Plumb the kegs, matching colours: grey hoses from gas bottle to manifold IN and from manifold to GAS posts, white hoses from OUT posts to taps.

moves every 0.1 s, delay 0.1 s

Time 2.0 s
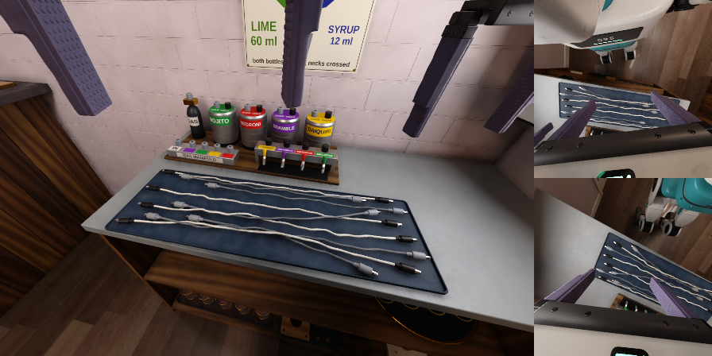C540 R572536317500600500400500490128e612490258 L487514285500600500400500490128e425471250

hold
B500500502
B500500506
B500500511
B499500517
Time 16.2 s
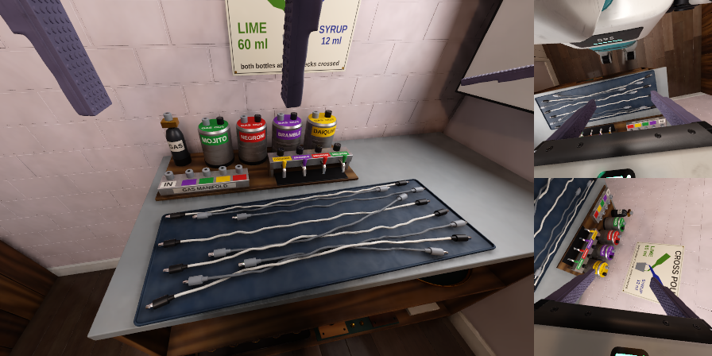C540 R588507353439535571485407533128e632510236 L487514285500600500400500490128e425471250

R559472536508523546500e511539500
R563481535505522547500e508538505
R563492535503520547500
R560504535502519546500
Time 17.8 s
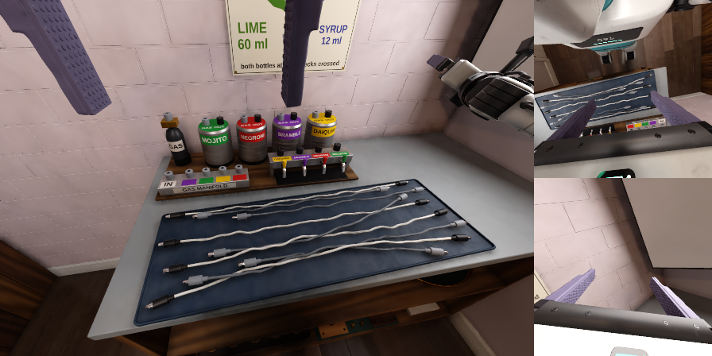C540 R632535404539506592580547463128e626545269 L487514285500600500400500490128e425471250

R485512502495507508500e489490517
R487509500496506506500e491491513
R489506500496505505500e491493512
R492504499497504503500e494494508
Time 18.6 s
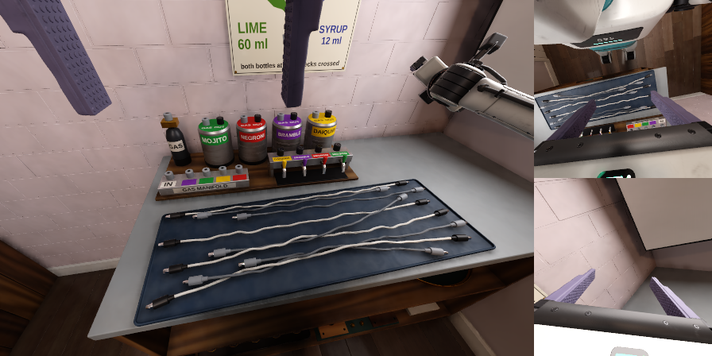C540 R624541404549521584567553448128e619540279 L487514285500600500400500490128e425471250

hold
R501500492498501501460 L501500505500503501460
R501501483496502502460 L501501510499507502460
R500503475492503504460 L502506517498513503460
R500508471488505506500 L503511524497519504460
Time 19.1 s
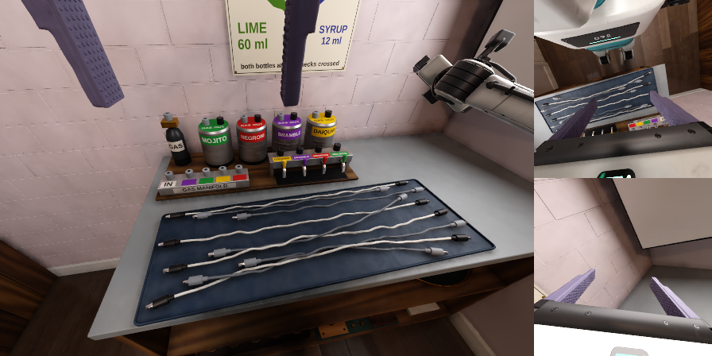C540 R624541399551525582565552444128e621539277 L488514288498600499400498498113e427471252

R499514470485507508460 L504520530497523506460
R498520472483508509460 L504528532497526507460e521515526
R497525478482508509460 L504535532497528507460e520517525
R496528484482509509462 L503540531497528507477e518521525
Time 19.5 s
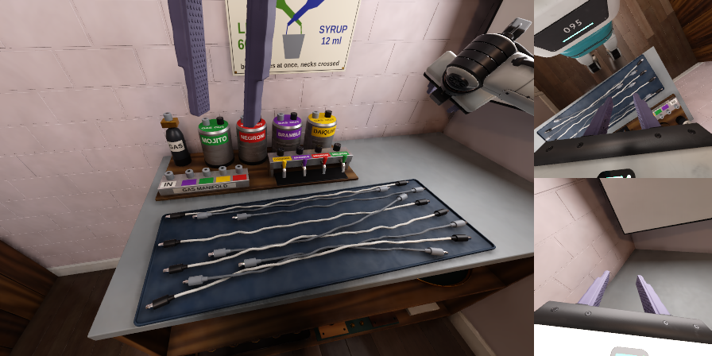C540 R623550386554552566551543425044e620536278 L490526303486599496409489539027e438480267

R495530487482509509500 L503543531496528507500e517523525
R494529487482508509500 L504542532496528506500e518523523
R495528485482508509500 L504542532497527506500e518523520
R495528485483508509500 L503542531497527506500e518524518
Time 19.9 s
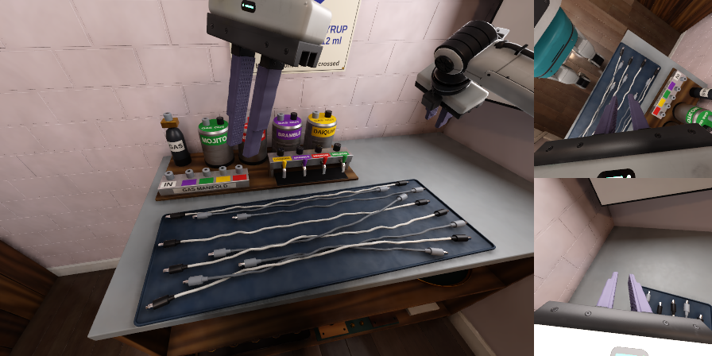C540 R621561380553572545537529412025e615535283 L491543315477597497430485570025e444487275

R495529486485508508500 L503543529498525506500
R496531486487507507500 L503544527498521505500
R497532487490505506500 L503545524499516504500
R497534488492503504500 L502547521499513503500e509523511
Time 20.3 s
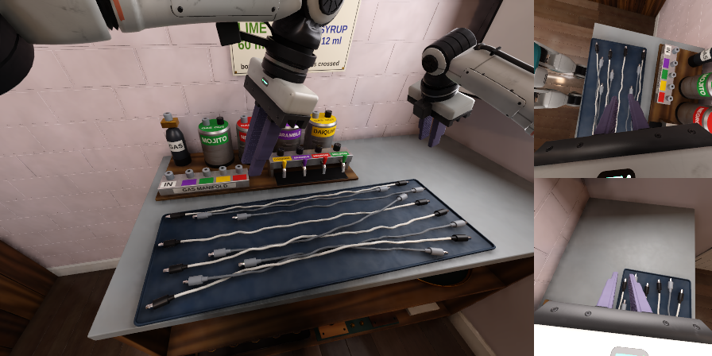C540 R619576373546586521524511403025e608537289 L493565328468595503462484591025e453502284

R498535489494503503500 L501548518499509502500e507523510
R498536489496502502500 L501549516500507501500e506525511
R499536489496502502500 L501550516500506501500e506527510
R499535489496502502500 L501548515500506501500e509528509
